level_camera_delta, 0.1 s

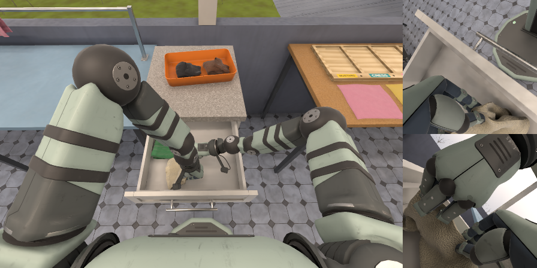R -57 650 295, -51 86 4, -86 -51 -2, 2, tips 14 31 104, 19 46 107, 3 45 109, -10 39 103. L -56 650 213, -53 85 5, -85 -53 -2, 2, tips 12 -27 105, 18 -41 105, 5 -42 104, -10 -37 102. Base. Head 0 57. Camera 1474, 0 84 54, 100 0 0

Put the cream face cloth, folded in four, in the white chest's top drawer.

R516511500499501498498t504538478i494471484m502482490r500500499 L516511499499499499498t506460477i497522487m499510495r501504498 B500500500
